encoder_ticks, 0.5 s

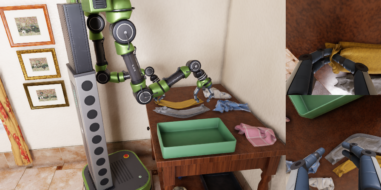R joints 10 7 110 -18 -81 -155, 538 -338 903, 0 0 -100, -78 62 0, 43, tips 0 -31 145, 12 30 147, -12 30 146. L joints -24 -7 104 23 -64 143, 430 26 776, 0 0 -100, 55 -84 0, 0, tips 0 6 138, 12 -10 142, -12 -9 142. Torso joints 629. Base. Camera -327 -1252 1542, 39 81 -43, 89 -46 -5
2166,2133,3296,1844,1126,287,43,0,-31,145,12,30,147,-12,30,146,1779,1970,3232,2308,1321,3674,0,0,6,138,12,-10,142,-12,-9,142,629,0,0,2048

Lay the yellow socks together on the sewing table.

2166,2133,3294,1844,1126,288,43,0,-30,145,12,30,147,-12,30,146,1771,1984,3211,2305,1331,3680,0,0,-11,131,12,7,136,-12,7,136,629,0,0,2048
